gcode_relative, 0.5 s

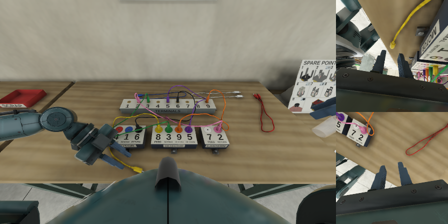R 325 -413 216, 27 23 -93, 66 -75 0, 30. L 254 146 58, -23 -66 -72, 94 -33 0, 30. Base. Head 0 46. Camera 110 0 432, 70 0 -72, 0 -100 0

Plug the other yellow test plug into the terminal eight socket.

T2 G91 G1 X-10.1 Y-31.0 Z-38.3 A0.0 B-0.4 C1.2 S29.5
